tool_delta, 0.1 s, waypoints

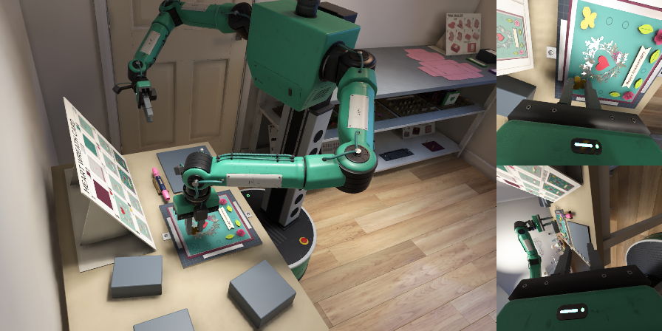R -269 721 1145, 39 44 -81, -18 90 40, 31. L -44 759 660, 0 100 0, 90 0 43, 22. Base. Camera 1666, 9 62 78, 99 -14 0

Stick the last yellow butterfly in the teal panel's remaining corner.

R500500500500501499500 L473495511500499499497 B500500500
